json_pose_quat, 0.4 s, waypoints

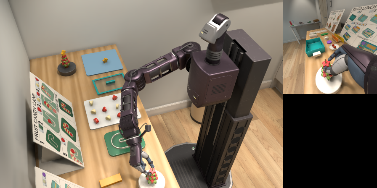R 422 295 979, -55 45 -71, 63 78 0, 12, tips 13 23 104, 12 57 106, 6 37 55, -8 34 50, -18 34 45. Base. Camera 619 842 1968, -20 -69 -70, -96 28 0
{"arm": {"position": [0.422, 0.295, 0.979], "rotation": [0.361, -0.310, -0.870, -0.127], "gripper": 0.012, "thumb": [0.013, 0.023, 0.104], "index": [0.012, 0.057, 0.106], "middle": [0.006, 0.037, 0.055], "ring": [-0.008, 0.034, 0.050], "little": [-0.018, 0.034, 0.045]}, "base": [0.000, 0.000, 0.000]}

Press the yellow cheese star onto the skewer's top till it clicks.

{"arm": {"position": [0.423, 0.295, 1.023], "gripper": 0.015, "thumb": [0.013, 0.020, 0.105], "index": [0.012, 0.059, 0.106], "middle": [0.006, 0.037, 0.062], "ring": [-0.008, 0.033, 0.055], "little": [-0.018, 0.033, 0.048]}}
